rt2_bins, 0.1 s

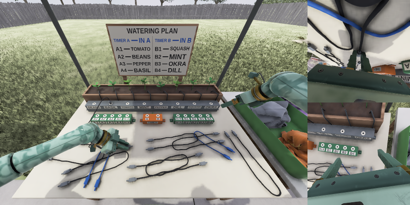R 557 -421 200, 48 15 -87, 34 -94 2, 110. L 406 150 20, 7 -63 -77, 99 10 0, 14. Base. Head 0 43. Camera 159 0 573, 73 0 -68, 0 -100 0

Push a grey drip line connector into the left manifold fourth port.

0 128 128 128 128 128 128 0 128 128 127 128 128 128 255 128 128 128 128 128
